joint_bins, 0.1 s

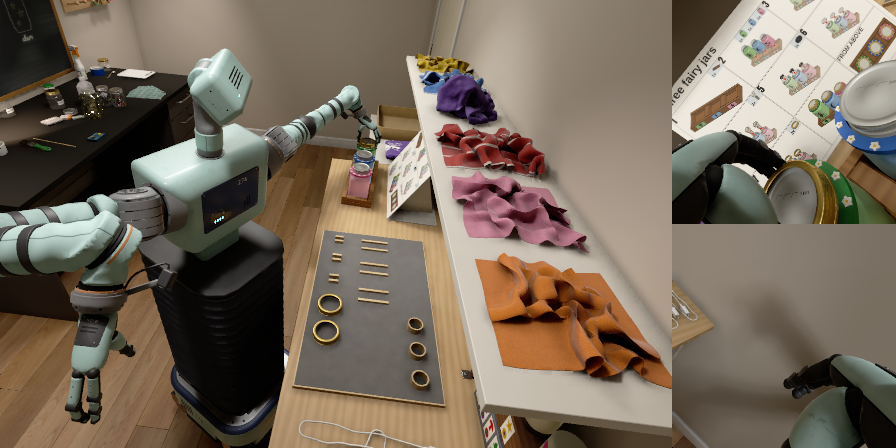R joints 113 117 -84 127 -145 126 -136, 358 -460 321, 0 0 -100, 50 -87 0, 81, tips 13 -10 103, 18 89 104, 3 90 105. L joints -36 65 83 45 116 -105 -29, 31 816 152, 0 2 -100, -95 -31 -1, 66, tips 12 -1 104, 18 -79 105, 4 -80 105. Torso joints 253. Base. Camera 758 -533 852, -42 67 -61, 81 58 7

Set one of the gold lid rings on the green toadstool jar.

128 128 128 128 128 128 128 255 128 128 128 128 128 128 128 128 128 128 128 128 128 128 128 128 166 128 134 128 128 123 128 128 126 128 128 128 128 128
